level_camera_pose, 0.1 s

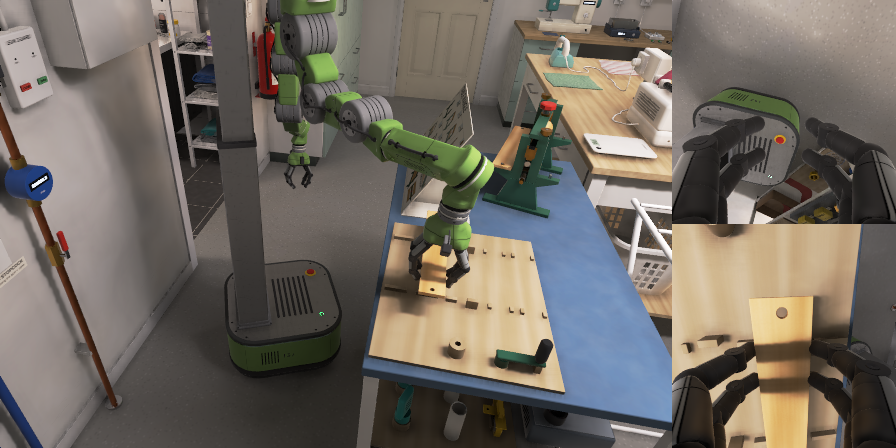R 230 639 757, -9 100 2, -97 -9 23, 49, tips 18 -33 146, 18 32 146, -18 32 146, -18 -32 146. L -137 1021 1801, -1 98 -21, 91 10 40, 40, tips 18 28 147, 18 -27 147, -18 -27 147, -18 27 147. Base. Camera 1574, 2 56 83, 100 -3 0
R557660439491600502403491523049t500500500i500500500m500500500r500500500 L466755700499598479591510540040t500500500i500500500m500500500r500500500 B500500500

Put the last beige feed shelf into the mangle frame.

R563654441491600504406490533034t500514497i500480495m500480495r500520495
